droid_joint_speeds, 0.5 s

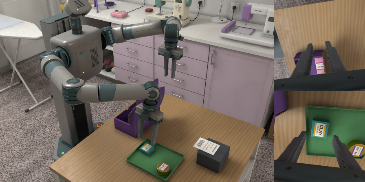R joints 96 28 -96 70 -89 94 -45, 736 -244 84, -1 -14 -99, 100 -6 0, 68. L joints 104 28 -83 90 102 -103 -26, 629 132 228, -1 0 -100, 100 1 -1, 32. Torso joints 575. Base. Camera 1325 -1060 993, -52 67 -53, 80 60 -3

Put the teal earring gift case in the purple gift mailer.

[-0.09, -0.01, -0.07, 0.00, -0.04, -0.13, 0.01, 0.47, 0.00, 0.00, 0.00, 0.00, 0.00, 0.00, 0.00, 0.75, 0.000, 0.000, 0.000, 0.000]
